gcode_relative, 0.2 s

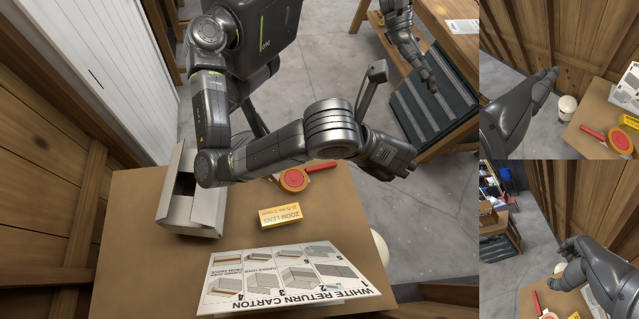R 498 -175 449, -11 61 -79, 98 17 0, 60, tips 15 10 124, 21 85 125, 4 85 125, -12 85 122, -27 87 109. L 424 113 364, 11 -58 -81, -98 -18 0, 30, tips 55 -104 75, 27 -143 96, 5 -153 102, -18 -145 97, -40 -123 85. Base. Camera 462 -540 874, -34 30 -89, 73 69 -4

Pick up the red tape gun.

T1 G91 G1 X-0.5 Y0.3 Z0.2 A0.0 B0.0 C0.0 S60.1
T2 G91 G1 X-0.5 Y0.2 Z0.1 A0.0 B0.0 C0.0 S29.8
M100 (base) 1.2 0.7 3.5
